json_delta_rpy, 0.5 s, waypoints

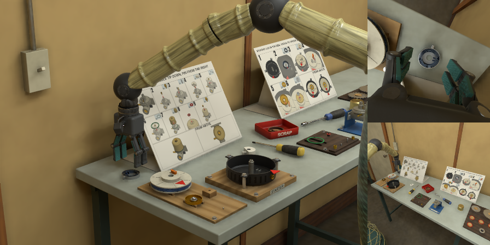R 936 43 62, 0 0 -100, 100 2 0, 75. Camera -315 1297 809, 60 -73 -34, -77 -63 -1

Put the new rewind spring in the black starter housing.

{"arm": {"position": {"x": 1.3, "y": -2.4, "z": -44.5}, "rotation": {"roll": -0.2, "pitch": 0.4, "yaw": 0.8}}}
